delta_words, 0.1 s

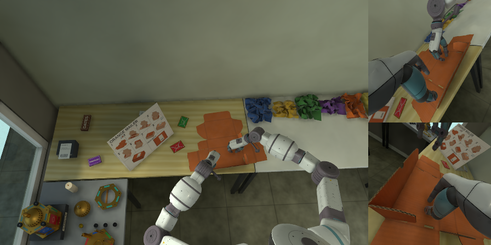R 331 1755 711, 0 100 -1, -100 0 1, 5, tips 22 40 152, 24 75 154, 8 55 93. L 166 1646 588, 1 99 10, -44 10 -89, 41, tips 21 -16 153, 22 -100 154, 8 -55 93. Base. Camera 2578, -1 88 47, 100 1 0

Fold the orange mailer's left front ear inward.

R right 1 down 12 open 14t498492502i498511502m500500500 L left 5 down 1 near 15 tipaway 1 ccw 9 close 1t500499500i500500500m500501500 B500500500
